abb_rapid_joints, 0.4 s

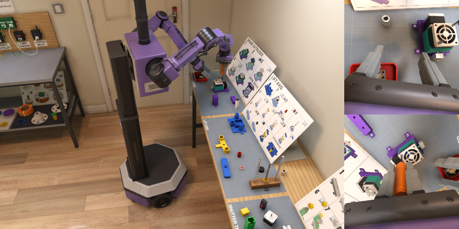R joints 123 -2 40 76 123 71 154, 541 -4 156, 0 0 -100, -80 60 0, 20. L joints 98 52 54 126 13 53 68, 498 126 69, 62 -27 -73, -40 -92 0, 70. Torso joints 755. Base. Camera -204 -1418 1119, 20 74 -64, 95 -30 -5
T_ROB_R: MoveAbsJ [123.4,-2.4,40.4,75.8,123.5,70.9,154.2], vmax, fine, tool0;
T_ROB_R: g_MoveTo 20.2;
T_ROB_L: MoveAbsJ [97.9,52.4,54.0,125.9,12.9,52.6,68.0], vmax, fine, tool0;
T_ROB_L: g_MoveTo 69.8;
Set_torso [754.7];
Set_base [0.0,0.0,0.0];

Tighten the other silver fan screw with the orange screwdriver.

T_ROB_R: MoveAbsJ [124.1,-2.9,39.6,76.0,124.8,70.5,163.4], vmax, fine, tool0;
T_ROB_R: g_MoveTo 0.0;
